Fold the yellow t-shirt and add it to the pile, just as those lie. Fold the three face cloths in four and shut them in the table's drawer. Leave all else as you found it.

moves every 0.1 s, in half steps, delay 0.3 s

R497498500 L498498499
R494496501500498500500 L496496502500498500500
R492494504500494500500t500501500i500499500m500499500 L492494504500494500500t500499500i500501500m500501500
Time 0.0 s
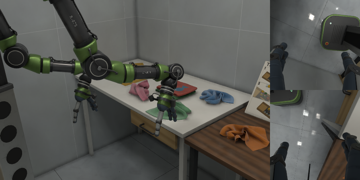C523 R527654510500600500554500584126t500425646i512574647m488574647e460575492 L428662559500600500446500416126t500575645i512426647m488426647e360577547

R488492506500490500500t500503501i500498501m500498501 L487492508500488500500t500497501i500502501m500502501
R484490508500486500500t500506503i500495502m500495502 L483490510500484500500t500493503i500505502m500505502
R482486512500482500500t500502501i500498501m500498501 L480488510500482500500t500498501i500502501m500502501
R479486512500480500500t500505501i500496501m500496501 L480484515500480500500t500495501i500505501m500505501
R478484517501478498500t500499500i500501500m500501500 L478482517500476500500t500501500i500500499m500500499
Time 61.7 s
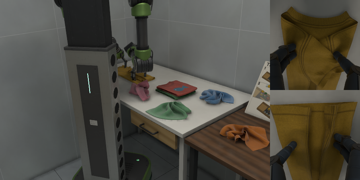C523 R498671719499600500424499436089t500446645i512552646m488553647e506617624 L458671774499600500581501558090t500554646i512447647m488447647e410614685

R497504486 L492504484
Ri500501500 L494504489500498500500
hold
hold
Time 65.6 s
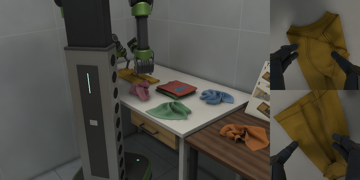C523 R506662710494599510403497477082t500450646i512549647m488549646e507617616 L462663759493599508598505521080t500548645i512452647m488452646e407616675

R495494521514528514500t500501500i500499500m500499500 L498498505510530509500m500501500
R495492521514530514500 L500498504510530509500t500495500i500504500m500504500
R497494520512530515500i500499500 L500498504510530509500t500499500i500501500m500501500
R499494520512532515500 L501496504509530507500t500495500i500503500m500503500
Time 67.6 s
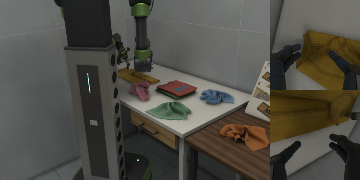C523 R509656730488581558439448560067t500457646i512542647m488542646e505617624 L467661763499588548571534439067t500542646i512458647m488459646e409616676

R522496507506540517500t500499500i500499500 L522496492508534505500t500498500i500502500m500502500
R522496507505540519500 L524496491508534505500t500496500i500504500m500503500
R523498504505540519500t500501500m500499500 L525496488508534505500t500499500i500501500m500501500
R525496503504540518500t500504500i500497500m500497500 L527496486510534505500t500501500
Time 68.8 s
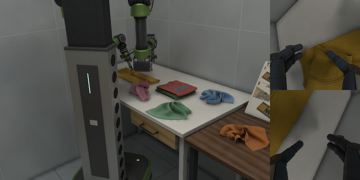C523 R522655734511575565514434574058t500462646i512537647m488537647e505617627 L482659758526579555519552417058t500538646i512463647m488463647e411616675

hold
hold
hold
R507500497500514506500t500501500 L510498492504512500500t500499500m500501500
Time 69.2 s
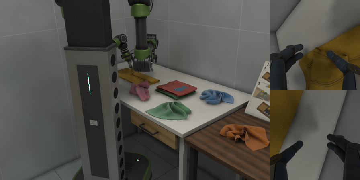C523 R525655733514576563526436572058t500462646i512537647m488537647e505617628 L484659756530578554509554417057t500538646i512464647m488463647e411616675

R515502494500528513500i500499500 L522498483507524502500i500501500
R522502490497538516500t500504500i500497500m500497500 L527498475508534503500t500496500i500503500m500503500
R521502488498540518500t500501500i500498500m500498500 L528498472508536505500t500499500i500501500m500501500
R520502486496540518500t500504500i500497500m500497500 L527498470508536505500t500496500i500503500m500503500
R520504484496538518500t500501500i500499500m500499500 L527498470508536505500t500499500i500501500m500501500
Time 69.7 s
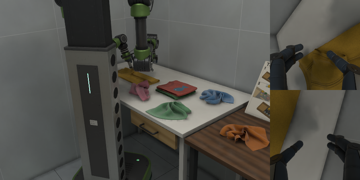C523 R526655733516577562533436570058t500462646i512537647m488537647e505617628 L486659755533577554504556417057t500537646i512464647m488464647e411616674

R518504485496538517500 L528498468508536505500
R517504483496538517500i500499500m500499500 L527498469508536505500i500501500m500501500
R514504482494538517500 L525498465508536505500
R513504482494536517500t500501500 L525500465508538505500t500499500
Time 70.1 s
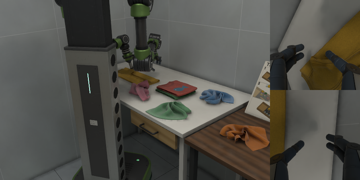C523 R530656731522580556554442561053t500465646i512535647m488535647e505617629 L491658751541576550486560421052t500535646i512466647m488466647e412616674

R512502481494536517500i500499500m500499500 L525500463508538505500i500501500m500501500
R510502481494534517500 L524502461508538505500
R509502479491534516500i500499500m500498500 L521500460508536505500t500496499i500504499m500503499
R507502480491534516500m500499500 L521502460509536507500t500499500i500501500m500501500
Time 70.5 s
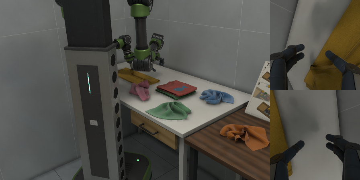C523 R533657728525585547575452546052t500465646i512534647m488534647e505617629 L497658744550575543464563431051t500534646i512467647m488466647e413616673

R507502480491534516500t500504499i500497499m500497499 L521502460509538507500t500496500i500503500m500503500
R505502479491534516500t500501500i500499500m500499500 L521502458509538507500t500500501i500499500m500500501
R502502478491532516500t500504499i500497499m500497499 L518502457507538508500t500496500i500503500m500503500
R502502478490532514500t500501500i500499500m500499500 L517502455507538508500t500499500i500501500m500501500
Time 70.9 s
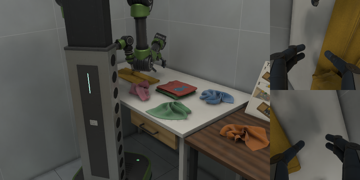C523 R535658724525590537588463530050t500466646i512533647m488533647e506617630 L501659737557575534447565445046t500532645i512469646m488468646e413616672

R500502478489530515500t500503500i500498500m500498500 L515504456507538508500t500500499
R499502479489530515500t500500501 L513504455510538509500t500501500i500501500m500501500
R499500479489528515500t500503500i500498500m500498500 L513504455510538509500
R497500480490528514500t500500501i500501500m500501500 L510504453510538509500
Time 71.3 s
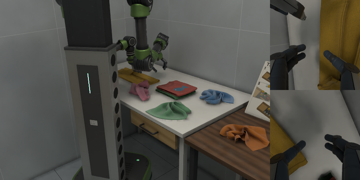C523 R536658720523594526596474512045t500469645i512531646m488531646e506617630 L505659729560577524432564464042t500529646i512470646m488470647e414616672

R496498478490528512500t500499500i500499500m500499500 L510504453508540510500t500496499i500503499m500503499
R496500478488526513500t500500499i500500501m500501500 L508504452509540512500t500498500i500502500m500502500
R494498479488526513500t500500499i500498500m500498500 L506504453511540511500t500496499i500503500m500503500
R493498481487524511500t500501500i500498500 L504506454511538511500t500500501i500501500m500501500
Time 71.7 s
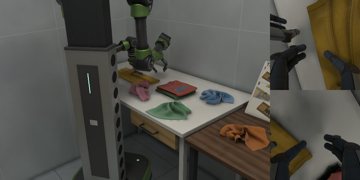C523 R536659716517597516598483496042t500471646i512530646m488530646e506617630 L508660721560579514423561485043t500530646i512471646m488471647e415616671

R493498481487524511500t500503500i500498499 L502506454511538511500t500497500i500502500m500502500
R493498481489524511500t500501500i500498500m500498500 L500506455511538513500t500501500i500500501m500500501
R493496481489522511500t500504500i500496500m500497500 L500504455511540513500t500501500m500501500
R491496482488522509500t500501500i500499500m500498500 L498504456512540515500t500499500
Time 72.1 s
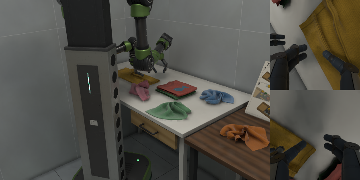C523 R535659712511599506598490480041t500470645i512529647m488529646e506617630 L509662712556582504418556509037t500527645i512473646m488473646e416616669

R492496484488520507500t500503500i500498500m500498500 L496504456512538515500t500499500i500501500
R492498484488520507500t500499500i500501500m500501500 L495504457512538515500t500500501
R492496484488520507500i500500501m500500501 L495502457512538515500t500497500i500504499m500503500
R490496485488518507500t500499500i500501500m500501500 L493502458513538517500t500499500i500502499m500502500
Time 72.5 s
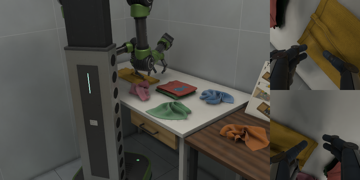C523 R534659709505600497594494467035t500474645i512526646m488526646e506617630 L509663704549587497418547533037t500527645i512473647m488474647e416616668

R490498485489518504500t500504500i500497500m500498500 L491502460515538516500t500496499i500504499m500503500
R489502487491520504500t500502500i500498500m500497500 L490502463515538516500t500499500i500500501m500500501
R489506487494520502500t500505499i500495499m500496499 L489500466515536516500i500500501m500501500
R487508488496522501500t500500501i500499500m500498500 L490498467513534517500
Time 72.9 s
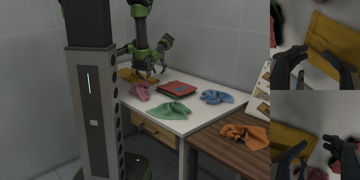C523 R532658706500599489590495456036t500473645i512526647m488527647e506617631 L508664696539592493425536556032t500525646i512476646m488476646e417616666

R485510489500522500500t500502500i500498500 L491498471512530515500i500501500
R486512490502520499500t500499500i500501500m500501500 L490496474511528513500
R486512490502518499500i500499500m500499500 L492496478513524512500
R488510492502518499500i500501500m500501500 L490496480511522511500t500499500i500502500
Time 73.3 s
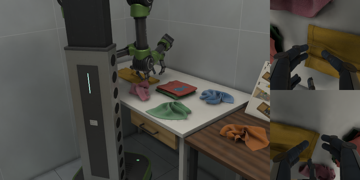C523 R530659704496599484583495445029t500477645i512523646m488523646e505617629 L506664690528596494437523574031t500524646i512476647m488477647e418616664

R491510493502516499500t500503500i500498500m500498500 L492496484510520509500i500501500m500501500
R492508495502514499500t500500501i500499500m500499500 L492496486507516508500
R492506495501510497500t500503499i500497499m500497499 L495496487507514508500
R493504494501508497500t500499500i500500501m500500501 L496496489507510506500
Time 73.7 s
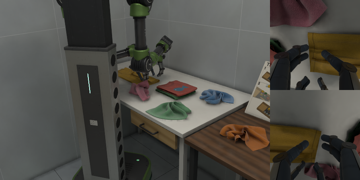C523 R528661702494599486576495435030t500476645i512523646m488523646e503617624 L505664686519598497449512585030t500524646i512477647m488477646e418616663

Ri500501500
L497498497503504501500
hold
hold
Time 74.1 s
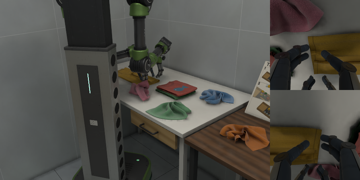C523 R527663701494599487571495430026t500478645i512521646m488522646e501617621 L504663684514599500457506590029t500523646i512478647m488478646e418616662

hold
R497498499 L497500499
hold
R496498500
L497500499
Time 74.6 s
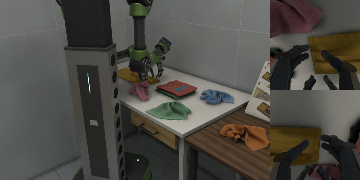C523 R527663701494599487570495429029t500477645i512523646m488523647e501617621 L504663684514599501458505591029t500523646i512478647m488478646e418616662

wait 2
L497500499
hold
R497500499
R497508499 L497508497
R497518499 L494518496
R497526499 L494526496
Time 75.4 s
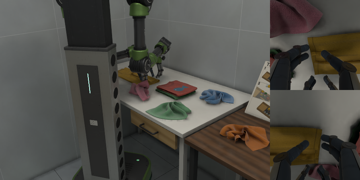C523 R527663701494599487570495429029t500477645i512523646m488523647e501617621 L504663684514599501458505591029t500523646i512478647m488478646e418616662

R497528499 L497528497
R499526496 L499528498
R499524498 L497524499
R499518498 L499516498
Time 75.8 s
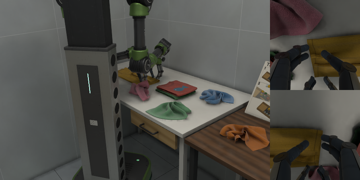C523 R527666702494599487570495429029t500477645i512523646m488523647e501617621 L503666683513599501458505591029t500523646i512478647m488478646e417616662

R497512499 L497512499
R496506500 L498508501
R494504502t500502500i500497500m500497499 L497508503i500501500
R494504502t500506498i500495499m500493498 L495508504t500494498i500505499m500504499
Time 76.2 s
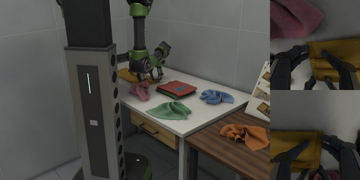C523 R527671701494599487570495429029t500477645i512523646m488523647e501617620 L503671683513599501458505591028t500523646i512478647m488478646e417616662

R494504502t500514495i500489497m500487496 L495508504t500488496i500510497m500509497
R494504502t500521491i500484494m500482493 L496508506t500481493i500516495m500515495
R494502502t500519492i500485495m500484494 L496506506t500480491i500517494m500516494
R495500504t500513495i500488497m500488496 L496504506t500485493i500513496m500513496
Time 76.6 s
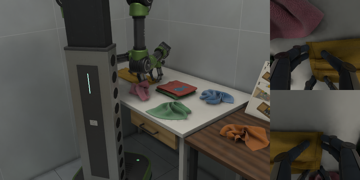C523 R526671702495599487570495429024t500479644i512521646m488520646e501617621 L503671684514599501458505591026t500522645i512479646m488478646e417616662

R495500504 L495502504i500510497m500510497
Rt500511496i500489497m500489497 L495502504t500490496i500510497m500510497
R494502502t500512495i500489496m500488496 L495502504m500510496
R494502502t500513494i500488496 L495504504t500489496i500511496m500511496
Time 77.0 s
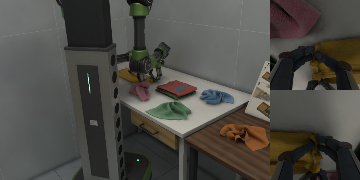C523 R526672703495599487570495429000t500492640i512511643m488509643e501617621 L503672685514599501458505591000t500506639i512491642m488490643e416616662

R493502505m500487495 L493504505
Rt500514493 Lt500489495
Ri500488495 L495504504t500488494i500512495m500512495
Rm500487494
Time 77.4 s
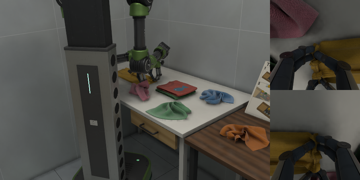C523 R525672703495599487570495429000t500492641i512510644m488509644e501617621 L502672685514599501458505591000t500506640i512491643m488490643e416616662

hold
hold
hold
hold
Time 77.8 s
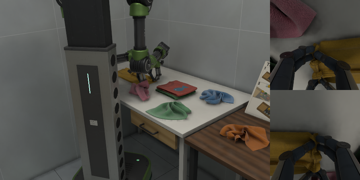C523 R525672704495599487570495429000t500492641i512510644m488508644e502617621 L502672686514599501458505591000t500506640i512491643m488490644e416616662

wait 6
R498496501 L496498500
R498488501 L496490500499498498500
R496478501502502499500 L496480501501498497500
R496468501t500515493i500488495 L494470502503498497500i500512495m500512495
R494460502503502497500 L494462502502498495500i500512495
R493456505 L493456505502498495500t500488494
R488450509503500497500i500487495m500486494 L491450510502498495500i500512495
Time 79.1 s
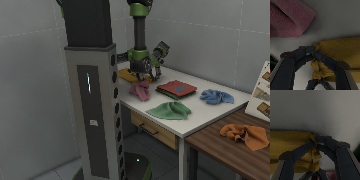C523 R524670704495599487570495429000t500492641i512509644m488508644e502617621 L502670686515599501457505590000t500505640i512492644m488492644e415616662

R486444514503500497500 L486444514504498494500m500512495
R482438520503502497500t500515492 L482440520503498492500i500513495
R479436525503502497500t500516492i500486494 L477436524503496492500t500487494
R473436531502502495500 L473436530503496492500
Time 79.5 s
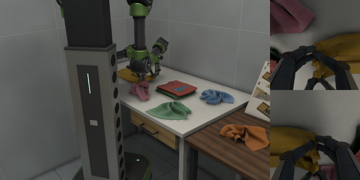C523 R523662705496599489569495428000t500492642i512510644m488508645e502617621 L501663687517598503456505590000t500505640i512492644m488492644e413616662

R470438535502502495500 L470438535503496492500i500513494m500512495
R465440539502502495500 L468442540501496491500t500486493
R464442541502502495500m500485493 L465444543501496491500m500513494
R460446547502502495500 L460448547501496491500i500514494
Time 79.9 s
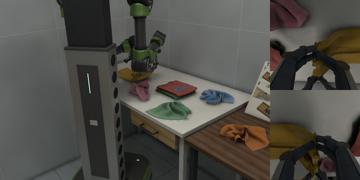C523 R520651709499600491569494428000t500492642i512509645m488508645e503617624 L497651692522597505455505589000t500505641i512493645m488492644e410617662

R459452550502502495500 L459452550502498493500
R457458555 L456458553500498494500
R455462556499502498500 L455462556499496496500i500514493m500514494
R452466559497502497500 L454466560
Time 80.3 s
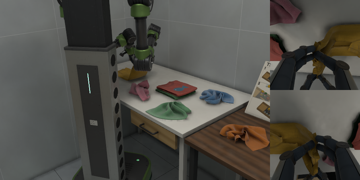C523 R514641717502600492567493427000t500492642i512509645m488508645e506617632 L492641700527596506453508588000t500505641i512493645m488492644e406617663

R452470561 L452472561497496499500t500485492
R451476563497502497500 L451478563497496497500
R451482563497502497500 L449484562497496497500i500515493
R449490562497502497500 L449490562495498498500
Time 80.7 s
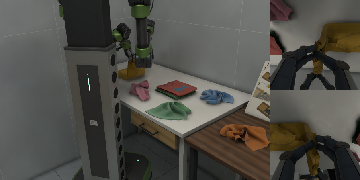C523 R507634726504600492567491426000t500492642i512509645m488508645e507616643 L485635709530595506452510587000t500505641i512493645m488493645e404617663

R449496562497502497500 L449496564495498498500
R450502561496502495500 L451502563494498496500
R451506563496502495500 L453506563494496496500
R452512561496502495500 L452512561494496496500
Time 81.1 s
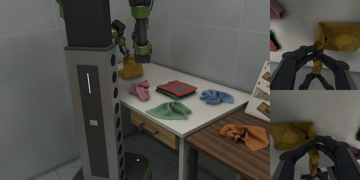C523 R497630740506599489565487425000t500492642i512509645m488508645e505613656 L475631722532595504450513586000t500505641i512493645m488493645e403617663

R457516555496502495500 L457516555494496496500
R471512537 L469512537
hold
hold
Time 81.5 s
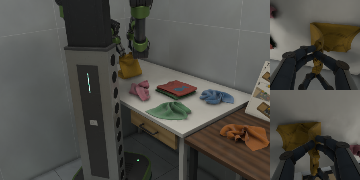C523 R489632751509598485564483425000t500492642i512509645m488508645e501608667 L466632734534594500449519584000t500505641i512493645m488493645e403617665

hold
hold
hold
L501500497
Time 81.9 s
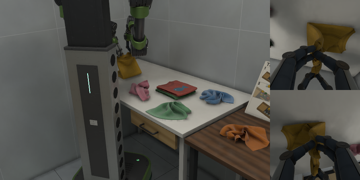C523 R485633756511598484563481425000t500492642i512509645m488508645e500606672 L462634739536593498449521583000t500505641i512493645m488493645e403617665

R502500499 L504500499
L503498497
hold
R501498497
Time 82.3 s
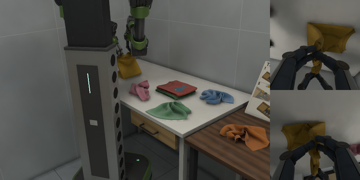C523 R485633756510598484563481425000t500492642i512509645m488508645e500606671 L462634739535594499449521583000t500505641i512493645m488493645e403617665

hold
hold
R485510516497500497500 L486512518497500497500
R471524537494502496500 L471524537494498496500
R463534548493502494500 L461534549492496495500
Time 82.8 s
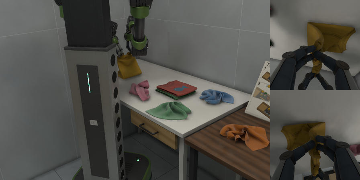C523 R485633756510598484563481425000t500492642i512509645m488508645e500606671 L463633738535594499449521583000t500505641i512493645m488493645e403617665

R463540548493502492500 L461540549489496493500
R465544543493502492500 L464546546489498493500
R467548538491502493500 L468550540489498493500
R472552534491502493500 L472552534491496493500
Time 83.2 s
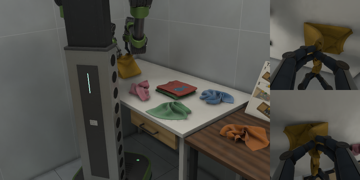C523 R481637761513597481562477425000t500492642i512509645m488508645e497603677 L459637744537593496448524582000t500505641i512493645m488493645e403617667

R477556530491502493500 L476554528490496491500
R481556524493502492500 L481556522488496492500
R486554518493502492500 L486554518489498493500
R488550513493502494500 L488550513489498493500
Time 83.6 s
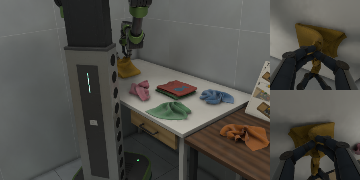C523 R475646769517595475560470426000t500493642i512509645m488508645e493596686 L453646752542590489449533579000t500505641i512493645m488493645e403617669

R490544508493502494500 L493546509492498495500
R495538504494500496500 L495540504493498494500
R498534501494500496500 L497534503494498496500
R500528500497500497500 L498528501494498496500
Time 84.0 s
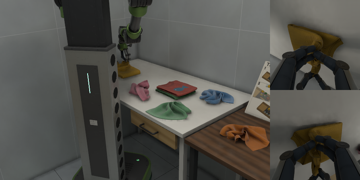C523 R472656773522593469557462427000t500493642i512509645m488508645e490589694 L450656756547587484449541575000t500505641i512493645m488493645e403617672

R500520500497502497500 L500522500
R501510497
hold
L501500497500500500500
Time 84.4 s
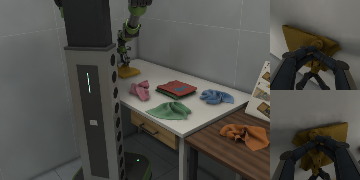C523 R472663774524591465556458429000t500493642i512509645m488508645e487581700 L449663757550584480450547573000t500505641i512493645m488493645e403617673

hold
hold
hold
R501498497
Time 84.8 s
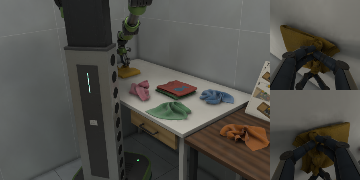C523 R471665774525590464555456429000t500493642i512509645m488508645e487578702 L449665757550584480450548572000t500505641i512493645m488493645e403617673

R501500497t500514493i500488495m500488494 L501500497t500487494i500513494m500512495
R501502497t500505498i500495498m500495498 L501502497t500496499i500504498m500504498
R502504495t500492502i500506501m500507501 L501504497t500510503i500493501m500493501
Rt500488504i500509502m500510502 Lt500514503i500489501m500489501
Rt500487504i500510502m500511502 Lt500515503i500488501m500489501
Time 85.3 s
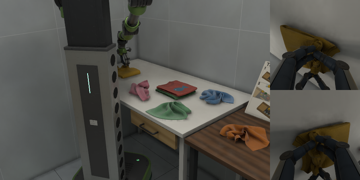C523 R471665774525590464555457429000t500493642i512509645m488508645e487578702 L449665757550584479450548572000t500505641i512493645m488493645e403617673

Rt500493502i500506501m500506501 Lt500508502i500493501m500494501
Rt500498500i500502500
hold
Rt500498500i500503500m500503500 Lt500502500i500497500m500497500
